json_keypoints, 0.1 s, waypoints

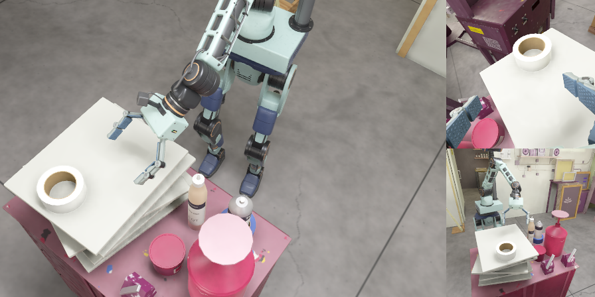R 753 -26 309, 67 -38 -64, -50 -86 -1, 138. Camera 1181 398 1259, -51 -20 -84, -46 88 7
{"arm": {"points": [673.1, 20.0, 385.6, 792.7, 42.6, 309.2, 713.4, -94.1, 308.1]}}

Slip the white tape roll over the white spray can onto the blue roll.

{"arm": {"points": [704.7, -62.3, 377.0, 822.9, -33.6, 300.5, 750.4, -174.0, 299.1]}}
